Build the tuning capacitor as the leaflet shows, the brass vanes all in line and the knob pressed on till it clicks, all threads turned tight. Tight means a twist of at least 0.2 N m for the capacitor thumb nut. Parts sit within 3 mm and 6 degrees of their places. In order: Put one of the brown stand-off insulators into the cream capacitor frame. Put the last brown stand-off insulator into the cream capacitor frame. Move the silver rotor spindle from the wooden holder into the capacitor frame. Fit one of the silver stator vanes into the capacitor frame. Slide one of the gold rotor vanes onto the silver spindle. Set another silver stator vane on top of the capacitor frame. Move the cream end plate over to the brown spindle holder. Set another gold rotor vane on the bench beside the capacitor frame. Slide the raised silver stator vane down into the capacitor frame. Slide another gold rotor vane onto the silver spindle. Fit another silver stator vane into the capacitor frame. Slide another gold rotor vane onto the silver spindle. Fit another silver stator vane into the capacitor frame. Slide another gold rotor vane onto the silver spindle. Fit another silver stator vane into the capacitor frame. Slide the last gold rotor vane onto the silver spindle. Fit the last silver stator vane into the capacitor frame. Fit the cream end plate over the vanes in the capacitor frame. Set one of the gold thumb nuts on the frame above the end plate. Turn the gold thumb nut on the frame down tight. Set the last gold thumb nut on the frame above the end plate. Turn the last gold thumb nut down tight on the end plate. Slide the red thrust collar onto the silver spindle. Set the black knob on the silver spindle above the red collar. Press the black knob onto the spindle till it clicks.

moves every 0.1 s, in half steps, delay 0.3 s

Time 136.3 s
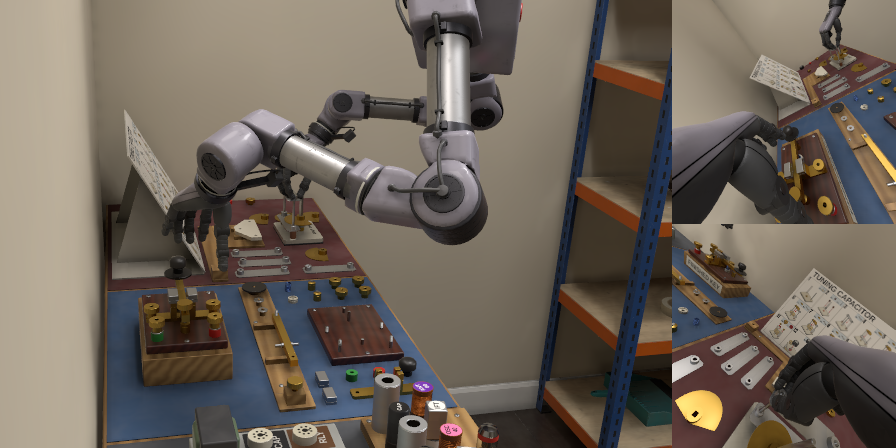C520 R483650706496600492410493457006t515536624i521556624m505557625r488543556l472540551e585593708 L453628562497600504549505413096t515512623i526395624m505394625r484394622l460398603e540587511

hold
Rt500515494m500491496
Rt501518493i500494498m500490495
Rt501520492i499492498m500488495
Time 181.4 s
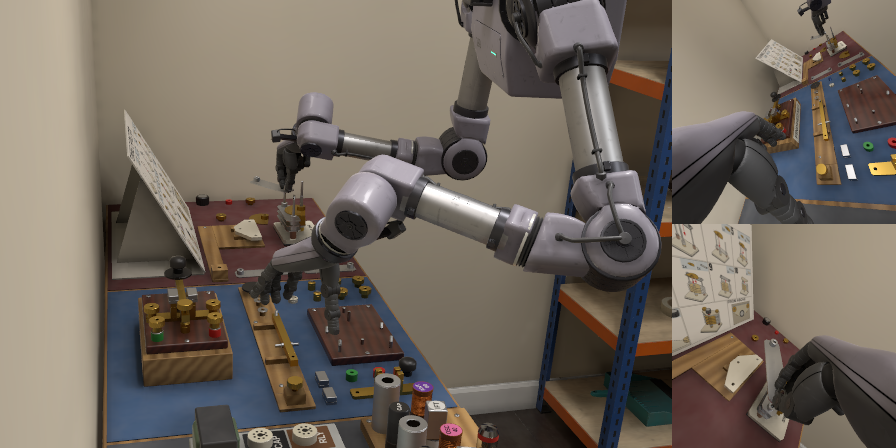C520 R479642699497600505469495595006t515537623i521558625m505558624r488543556l472540551e569610665 L494634522497600504566505425096t515512623i526395624m505394625r484394622l460398603e590593489

R508504519502552500500
R505516514502534498500
R505520508500520498500
R502514504500512500500
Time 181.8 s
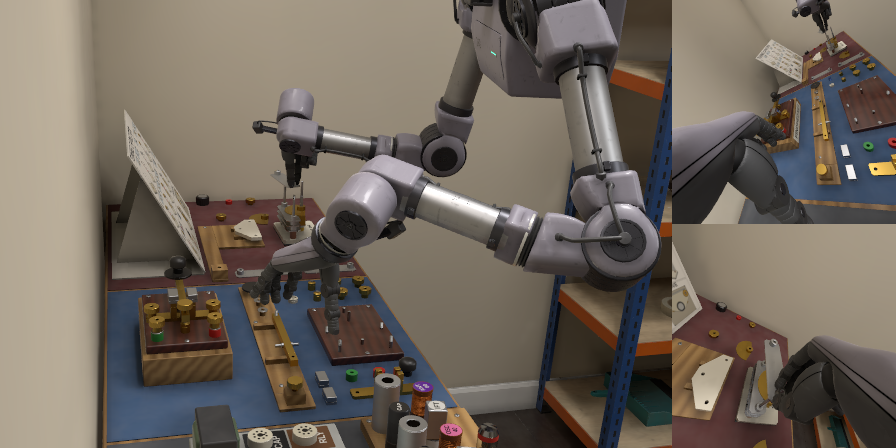C520 R481641704499600505513495599006t515537623i521558625m505558624r488543556l472540551e559609665 L494634522497600504566505425096t515512623i526395624m505394625r484394622l460398603e590593489

R500506502500506500500
hold
hold
hold
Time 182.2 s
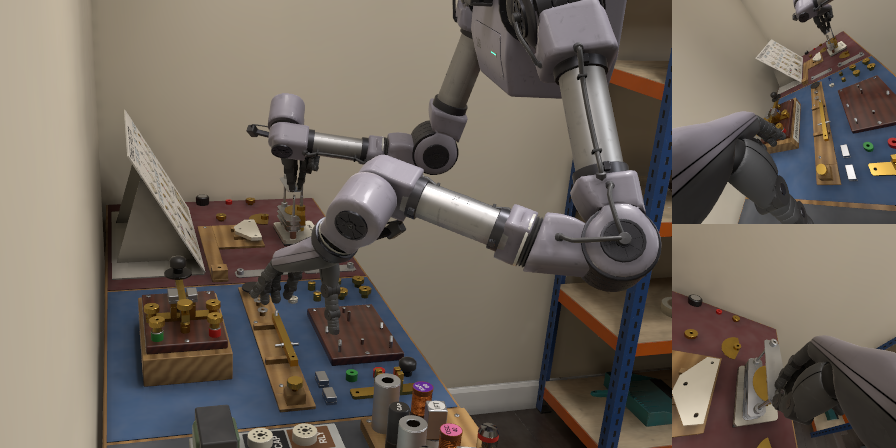C520 R482645706501600505528495596006t515537623i521558625m505558624r488543556l472540551e555608666 L494634522497600504566505425096t515512623i526395624m505394625r484394622l460398603e590593489

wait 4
R500506502498496500500
R500512502498492500500
R500516502
R500518502500496500500
R500512500
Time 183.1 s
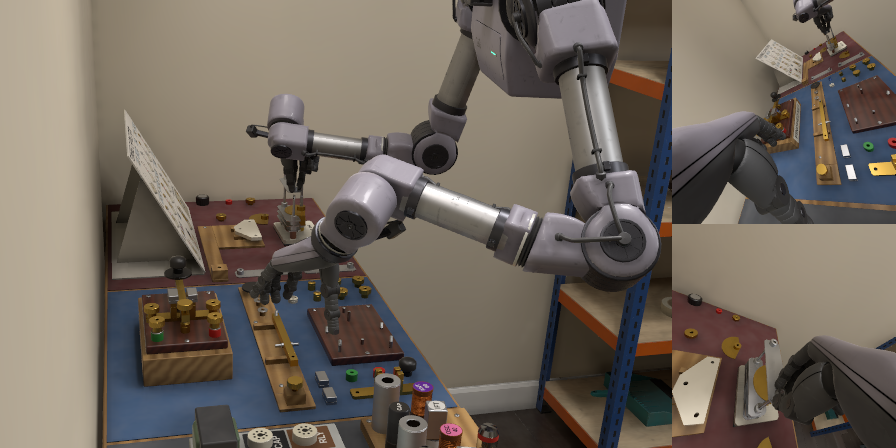C520 R482645706501600505527495596006t515537623i521558625m505558624r488543556l472540551e555608666 L494634522497600504566505425096t515512623i526395624m505394625r484394622l460398603e590593489

hold
hold
hold
R500504502494498500500t503522490m500489495
